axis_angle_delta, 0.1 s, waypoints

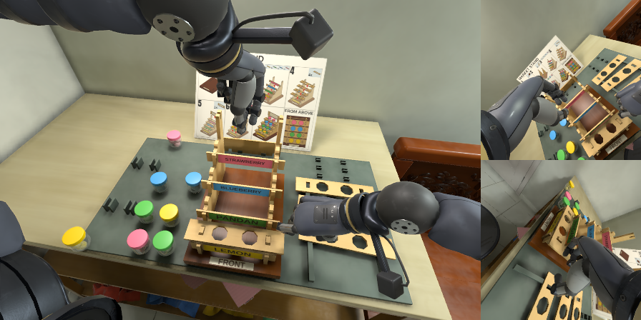R 395 -9 895, 24 4 -97, -18 98 0, 26, tips 16 18 106, 16 76 107, 6 43 74, -10 40 66, -22 39 59. L 418 141 1140, 0 1 -100, -100 0 0, 13, tips 14 -33 124, 24 -61 125, 6 -61 125, -10 -40 66, -22 -39 59. Base. Head 22 46. Camera 125 30 1374, 64 26 -72, 38 -93 0

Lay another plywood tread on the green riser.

right position: 1.9 -2.3 -1.1; rotation: -0.18 0.93 -0.30 1.1; gripper: 2.7; thumb: 0.0 -0.1 0.0; index: 0.0 0.0 0.1; middle: 0.0 0.0 0.0; ring: 0.0 0.0 0.0; little: 0.0 0.0 0.0
left position: 0.0 -0.1 0.0; gripper: 1.3; thumb: 0.0 0.0 0.0; index: 0.0 0.0 0.0; middle: 0.0 0.0 0.1; ring: 0.0 0.0 -0.1; little: 0.0 0.0 0.0
head: -0.6 0.0
